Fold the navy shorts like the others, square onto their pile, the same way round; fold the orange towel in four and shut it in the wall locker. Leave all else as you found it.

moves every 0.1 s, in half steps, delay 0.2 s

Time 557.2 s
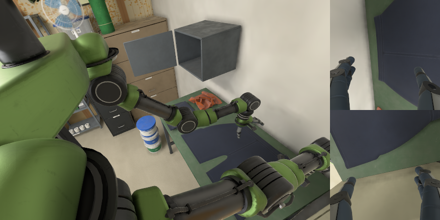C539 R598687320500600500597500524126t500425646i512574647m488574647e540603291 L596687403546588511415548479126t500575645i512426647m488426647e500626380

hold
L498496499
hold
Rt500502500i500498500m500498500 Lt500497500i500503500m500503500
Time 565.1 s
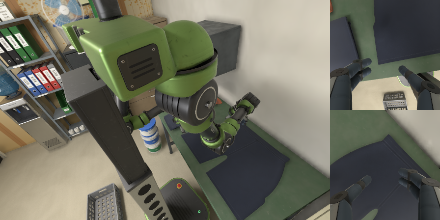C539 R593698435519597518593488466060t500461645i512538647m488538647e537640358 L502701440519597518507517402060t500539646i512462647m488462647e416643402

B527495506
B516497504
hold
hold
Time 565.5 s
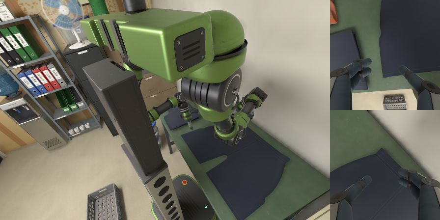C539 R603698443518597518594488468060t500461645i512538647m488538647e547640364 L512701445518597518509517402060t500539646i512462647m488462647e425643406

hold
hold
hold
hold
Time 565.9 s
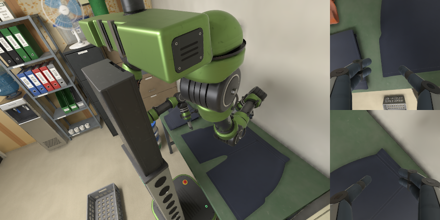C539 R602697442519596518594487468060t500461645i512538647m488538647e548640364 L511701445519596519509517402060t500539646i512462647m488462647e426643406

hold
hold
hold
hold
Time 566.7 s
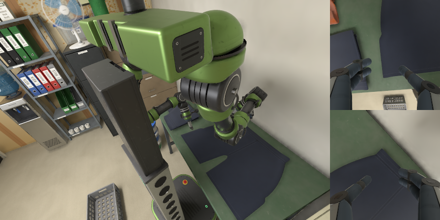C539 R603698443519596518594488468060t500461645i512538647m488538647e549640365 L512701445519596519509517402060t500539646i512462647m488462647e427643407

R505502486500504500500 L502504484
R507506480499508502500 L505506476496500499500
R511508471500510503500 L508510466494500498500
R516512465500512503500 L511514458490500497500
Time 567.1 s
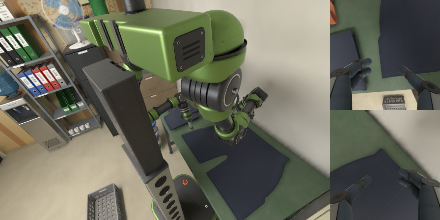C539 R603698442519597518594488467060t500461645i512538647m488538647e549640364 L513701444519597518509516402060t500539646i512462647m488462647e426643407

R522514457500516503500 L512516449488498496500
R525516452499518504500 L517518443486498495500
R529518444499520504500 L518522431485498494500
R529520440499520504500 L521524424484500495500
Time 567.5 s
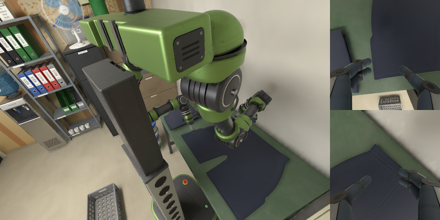C539 R607701435518597516590490458060t500461645i512538647m488538647e549641360 L515704436520597512510510401060t500539646i512462647m488462647e424643409

R530522438499522504500 L524526413482500494500
R532522439498522506500 L526526407480500493500
R533522438498522506500 L528526401479498492500
R532522439498522506500 L528526401476498492500
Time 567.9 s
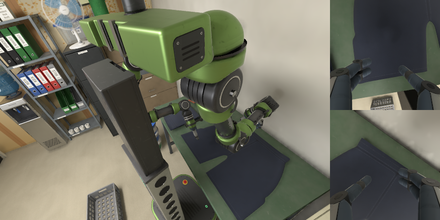C539 R612705424517598513585492447060t500461645i512538647m488538647e549642356 L519709422523597502510500401060t500539646i512462647m488462647e422643415

R530522438499522504500 L529526400476498492500
R530522438499524504500 L529524400476498492500
R532522436499524504500 L527522398477498491500
R533522438499522504500 L527520398477498491500
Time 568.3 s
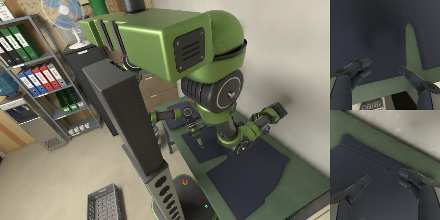C539 R618709414515598511577495437060t500461645i512538647m488538647e550643353 L524713405527596490512487402060t500539646i512462647m488462647e423644422

R532522439499522504500 L527518398477498491500
R532522439499522504500 L529516400478498493500
R532522439498522506500 L530514398482496497500
R533522438498522506500 L530512395490494500500
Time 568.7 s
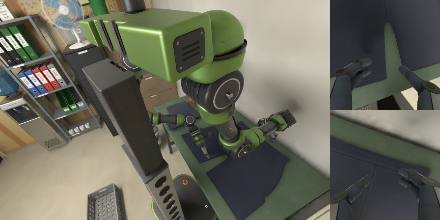C539 R624713404513599509568497427060t500461645i512538647m488538647e551643350 L530716387531592479512474404060t500539646i512462647m488462647e428645428

R532520439498522506500 L530510391496492505500
R530522438499522504500 L530508388500492507500
R531520441498522503500 L528506387501490508500
R529518444498520503500 L528506387501490508500
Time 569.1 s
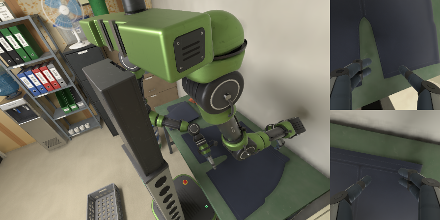C539 R629716395511599506560499420060t500461645i512538647m488538647e554642348 L534719372531592476516470406060t500539646i512462647m488462647e435647431

R524516451498518503500 L528504387501490508500
R521514458500516503500 L529504390501490508500
R516512465500514503500 L528504391501490508500
R513508472499510502500 L527504396501490508500
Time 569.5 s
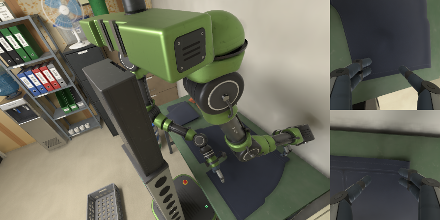C539 R634720385509599504550499413060t500461645i512538647m488538647e557641345 L539720353527594479523473407060t500539646i512462647m488462647e449649428

R509504481499508502500 L525504402501490508500
R504502488 L523504411501490508500
R502500494 L522504419506490509500
L520504425512490511500
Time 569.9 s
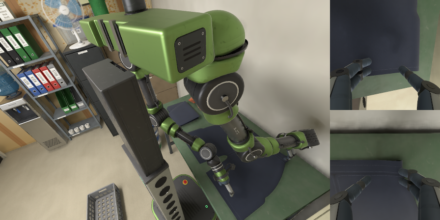C539 R636721381508600504545500411060t500461645i512538647m488538647e559640344 L544721335524596482530475408060t500539646i512462647m488462647e462649418

L520502433515492513500
L517502440518494513500
L514502451516494512500
L511500458515496511500
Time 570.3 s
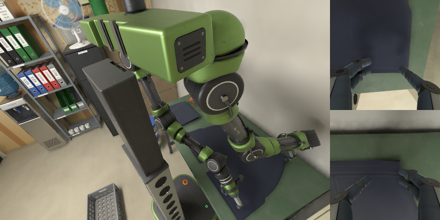C539 R637722380508600504544500410060t500461645i512538647m488538647e560640344 L548722323518598489536484408060t500539646i512462647m488462647e473646406

L508500469513496509500
L507500473511496508500
L505500479510496507500
L502500484506498505500
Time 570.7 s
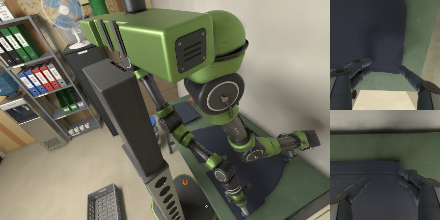C539 R637722380508600504544500410060t500461645i512538647m488538647e559640344 L550723316511599499539494408060t500539646i512462647m488462647e481641395

L500500490505498504500
L500500493
L500500497502500501500
hold
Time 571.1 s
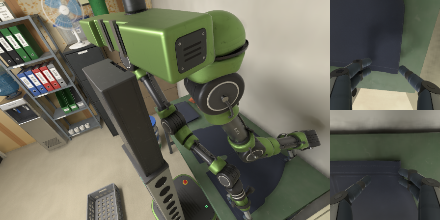C539 R637722380508600504544500410060t500461645i512538647m488538647e559640344 L551723313508600503541499409060t500539646i512462647m488462647e486637389

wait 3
L497498500
R496498502 L496498502
hold
hold
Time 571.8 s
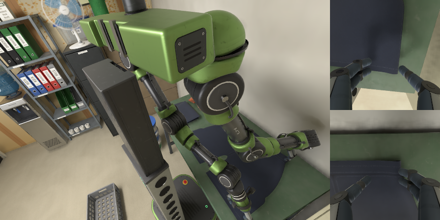C539 R637722380508600504544500410060t500461645i512538647m488538647e559640344 L551723313508600503541500409060t500539646i512462647m488462647e487636388

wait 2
R498500499t500505500i500495500m500495500 L498498499t500495500i500505500m500505500
R501500498 L500500497
R505504494500502500500t500505500i500495500m500495500 L500502493502500501500t500495500i500505500m500505500
R509506491502504501500t500502500i500498500m500498500 L503504490500500503500t500497499
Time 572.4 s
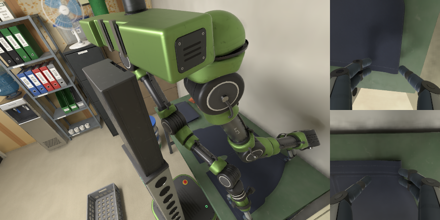C539 R637722380508600504544500410056t500463645i512536647m488536647e560640344 L551723313508600503541500409056t500537646i512464647m488464647e486636388

R510510490t500510499i500492499m500492499 L502508487t500490498i500508499m500508499
R511512491502504501500t500503500i500498500m500498500 L502510487500500503500t500497499i500503499m500503499
R510514490502504501500t500509499i500493499m500493499 L502512487500500503500t500501501i500501500m500501500
R507514490500506503500t500497500i500502500m500502500 L501512488502500504500i500498500m500498500
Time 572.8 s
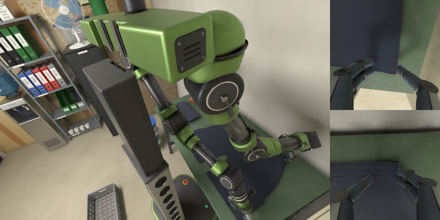C539 R638723379507600504543501410047t500468645i512532646m488532646e561639344 L552724312507600504541500409046t500531645i512469647m488469647e488634386

R506514492 L501512491
R504514495502504501500t500495501 L500512493500500503500
R501516496502502501500 L498514496
R497516498 L500514497
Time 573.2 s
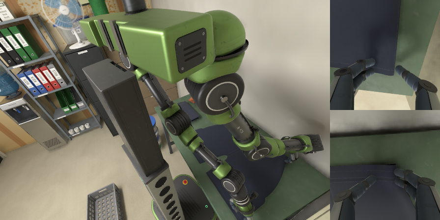C539 R640726378506600504540502408042t500470645i512529646m488529646e565637344 L553726309505600504541502409045t500532646i512470646m488470646e492630381

R498514499 L497514500
R498514499 L497512500
R498510499 L497508500
R497508500 L497506500
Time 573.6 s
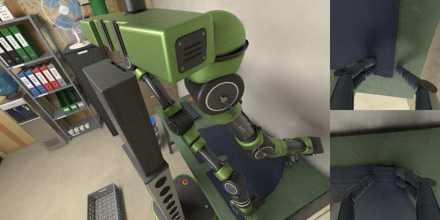C539 R640729377505600505539503408046t500468646i512531646m488531646e568636344 L553729309504600504541502409046t500532646i512469646m488469646e496626377

Lm500500501
Rm500500501 Lt500501500
hold
Lm500501501
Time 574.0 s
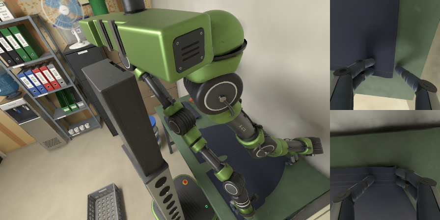C539 R640730377505600505540503408046t500468645i512531646m488531646e569635344 L553730308504600504541502409045t500531646i512469646m488468646e498623375

Rm500500502 Lt500502500i500500501
Rt500501500
Rt500505500i500496500m500496501 L495506506t500495500i500505500m500505500
R495508504 L494506508t500495500
R492508507t500505500i500496500m500495500 L493506510i500506500
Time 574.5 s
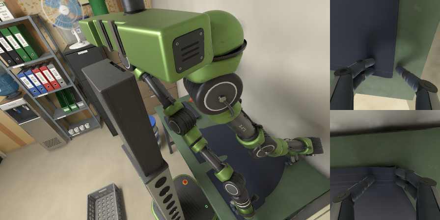C539 R641729377505600505539502408045t500468645i512530646m488530646e569635344 L553730308504600504541503409045t500531645i512470647m488469646e498623375

R493506510t500505500i500496500 L492504511t500495500i500505500m500504500
R493506510t500505500i500496500 L491504513i500505500m500504500
R493506510t500505500i500496500 L492504514t500495500i500506500m500504501
R493506510t500505500i500496500m500496500 L492504514t500495500i500506500m500504501
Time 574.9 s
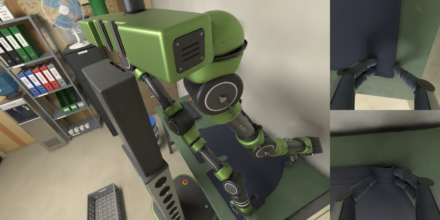C539 R640730378505600505540502408038t500473645i512526646m488528646e569635344 L553730309504600504541502409035t500526645i512474647m488473646e496625377

R491506509t500504500i500496500 L491504513t500495500i500505500m500504501
R491506509t500504500i500496500 L491504513t500495500i500506500m500504501
R493506510t500504500i500496500m500496500 L492504511t500495500i500505500m500504501
R493506510t500504500i500496500 L493504512t500495500i500505500m500504501
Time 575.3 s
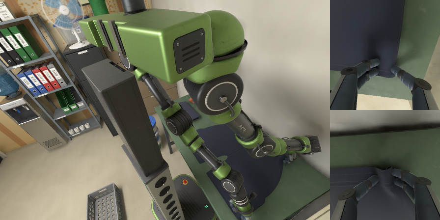C539 R640730379505600505540502408029t500478645i512522646m488527646e568635345 L552730311504600504541502409024t500521645i512480647m488479646e494629380

R493506510t500503501i500496501m500501501 L492504511t500495500i500506500m500504501
R492506507t500503501i500496500 L492506511t500495500i500506500m500505500
Rt500503501i500495500 Lt500495500i500506500m500505500
Rt500504500i500494499 L494506508t500499500i500506500m500506500
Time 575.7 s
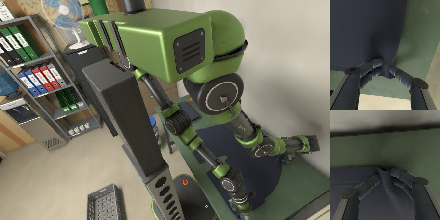C539 R639730381505600505540502408022t500484645i512518647m488526646e568636345 L551729312504600504541502409014t500516646i512486647m488484647e492631382

Rt500504500i500494500 Li500506500
Rt500504500i500495500 Li500506500m500506500
Rt500504500i500495500 Li500507499m500502499
Rt500504500i500494499 Li500507499
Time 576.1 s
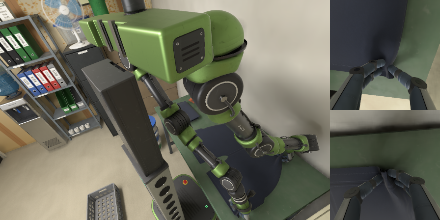C539 R639729381505600505540502408016t500488645i512513647m488528647e567636345 L551729313504600504541502409008t500516646i512493647m488487647e492632383

Rt500504500i500494499 Lt500489496i500507496m500509496
Rt500499500i500494500 Lt500480490i500512492m500517493
Rt500499500i500494500 Lt500474486i500516489m500521490
Ri500493499 Lt500478488i500517490m500515493
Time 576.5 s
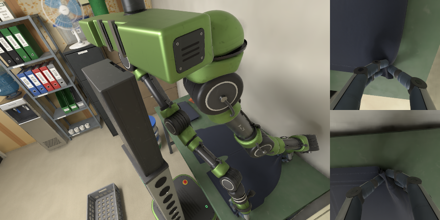C539 R639729381505600505539503408012t500490645i512509647m488528647e567636345 L551729313504600504541502409001t500512645i512499646m488491645e492632383

Ri500492499
Rt500509497i500491496m500493499 Lt500480489
Rt500518491i500484491m500485496
Rt500526485i500478487m500479493
hold
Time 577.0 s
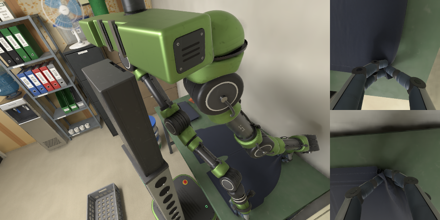C539 R639729381506600505539502408010t500489645i512506648m488527646e567636345 L551730313504600504541502409000t500510643i512498645m488496644e491632383

Rt500522487m500489496
hold
hold
R494504501502500501500 L495500504
R494502501504500501500 L492498507498500499500
